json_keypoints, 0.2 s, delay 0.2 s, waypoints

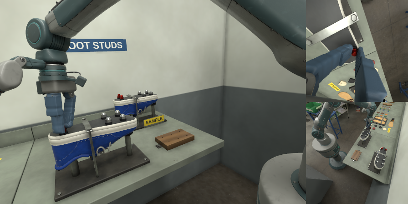R 576 357 189, -9 10 -99, -60 79 13, 13. Camera 88 420 353, 74 -63 -25, -66 -75 -7
{"arm": {"points": [586.0, 345.2, 308.3, 585.6, 344.3, 187.2, 565.7, 370.3, 191.6]}}

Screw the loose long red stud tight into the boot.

{"arm": {"points": [577.3, 342.6, 307.8, 577.7, 345.1, 187.0, 584.2, 371.1, 190.6]}}
